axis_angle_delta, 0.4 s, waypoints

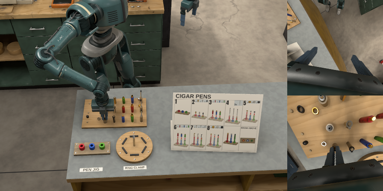R 357 -450 51, 0 0 -100, 79 61 0, 6. L 479 149 375, 0 0 -100, 0 100 0, 110. Base. Camera 1190 -1234 1441, -40 54 -74, 81 58 -1

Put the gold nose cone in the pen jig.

right position: 0.0 0.0 0.7; rotation: 0.75 -0.19 0.64 0.1; gripper: 0.0
base: 0.0 0.0 0.0
